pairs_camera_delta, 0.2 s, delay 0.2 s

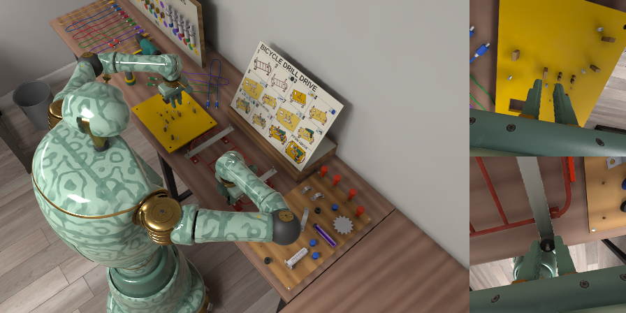R -16 145 1430, -1 57 82, 62 65 -44, 21. L -237 -217 1647, 0 56 83, -78 52 -35, 18. Base. Camera 1349, 0 -56 -83

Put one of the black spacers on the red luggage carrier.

R: position x=+0 y=+6 z=+9 rotation rx=+0.1 ry=+0.0 rz=+0.0 grip=-10 | base forward=+0 left=+0 turn_left=+0.0
